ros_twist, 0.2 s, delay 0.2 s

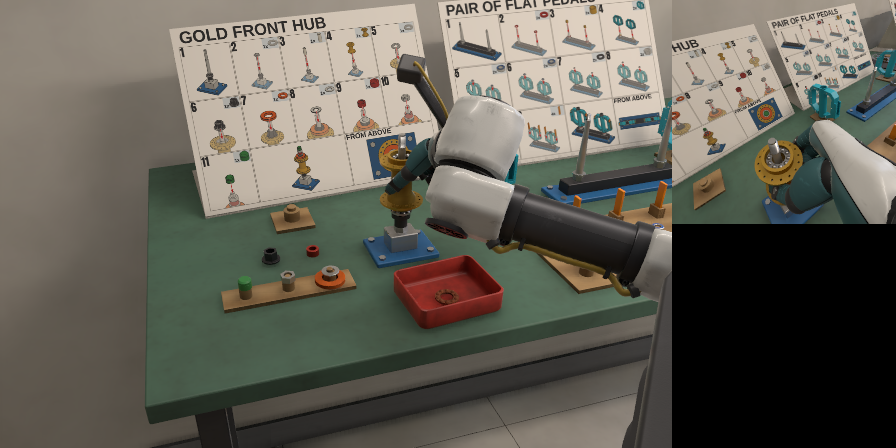R 458 -432 102, 70 -8 -71, -11 -99 1, 10, tips 15 28 124, 15 62 126, 7 45 63, -10 42 56, -22 42 51. Base. Camera 164 245 458, 44 -75 -50, -87 -49 -4

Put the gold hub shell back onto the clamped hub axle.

twist: {linear: {x: 0.001, y: -0.001, z: -0.021}, angular: {x: 0.00, y: 0.00, z: 0.00}}
gripper: {position: 0.000}
thumb: {thumb_x: 0.000, thumb_y: 0.000, thumb_z: 0.000}
index: {index_x: 0.000, index_y: 0.000, index_z: 0.000}
middle: {middle_x: 0.000, middle_y: 0.000, middle_z: 0.000}
ring: {ring_x: 0.000, ring_y: 0.000, ring_z: 0.000}
little: {little_x: 0.000, little_y: 0.000, little_z: 0.000}
cmd_vel: {linear: {x: 0.000, y: 0.000}, angular: {z: 0.00}}
